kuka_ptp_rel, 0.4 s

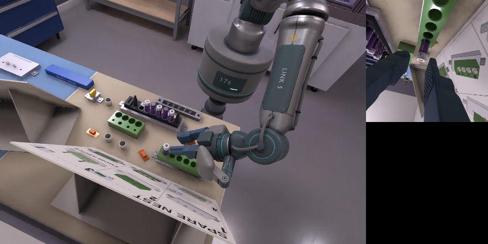R joints -4 55 79 -52 69 130, 666 -133 110, -8 -75 -66, 99 -10 -1, 29. Torso joints 259. Base. Camera 950 -111 605, -61 -5 -79, -26 95 14

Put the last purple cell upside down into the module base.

PTP_REL {A1 -0.18, A2 1.11, A3 -0.57, A4 -0.50, A5 0.27, A6 0.75}
